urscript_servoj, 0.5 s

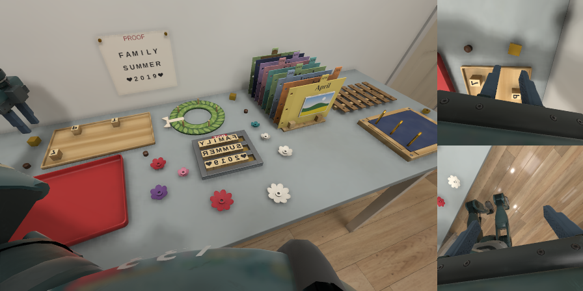R joints -5 131 38 111 -41 96 -139, 318 -269 1135, 0 0 -100, 0 -100 0, 110. L joints 75 92 -75 65 -89 90 -89, 314 695 878, 0 -1 -100, 88 47 -1, 33. Torso joints 306. Base. Head 21 46. Camera 105 29 1236, 65 25 -71, 36 -93 0
servoj([-0.0940, 2.2945, 0.6575, 1.9460, -0.7101, 1.6839, -2.4270]) # right
rq_move(0) # right
servoj([1.3047, 1.6095, -1.3069, 1.1260, -1.5546, 1.5788, -1.5605]) # left
rq_move(179) # left
set_torso([0.306])
set_base([0.000, 0.000, 0.0000])
set_head([0.3675, 0.7963])

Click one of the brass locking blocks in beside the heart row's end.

servoj([1.2595, 1.5777, -1.3394, 0.9916, -1.5307, 1.5069, -1.6726]) # left
set_base([0.000, 0.000, -0.0001])
set_head([0.3652, 0.7953])
